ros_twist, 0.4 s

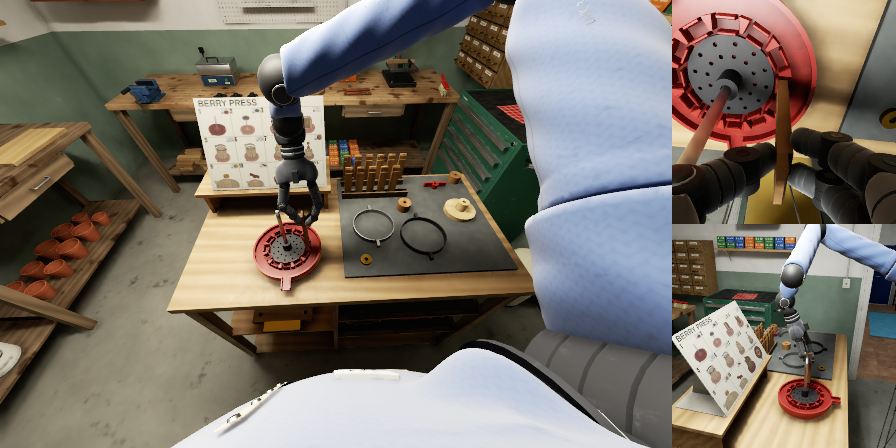R 582 -2 1042, -38 -1 -93, -6 -100 3, 7, tips 0 -16 176, 15 14 178, -15 13 178. Base. Head -10 50. Camera 133 -17 1539, 63 -11 -77, -18 -98 0

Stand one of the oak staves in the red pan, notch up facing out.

twist: {linear: {x: -0.001, y: 0.000, z: -0.027}, angular: {x: 0.00, y: 0.00, z: 0.00}}
gripper: {position: 0.000}
thumb: {thumb_x: 0.000, thumb_y: 0.000, thumb_z: 0.000}
index: {index_x: 0.000, index_y: 0.000, index_z: 0.000}
middle: {middle_x: 0.000, middle_y: 0.000, middle_z: 0.000}
cmd_vel: {linear: {x: 0.000, y: 0.000}, angular: {z: 0.000}}
head: {pan: 0.00, tilt: 0.00}
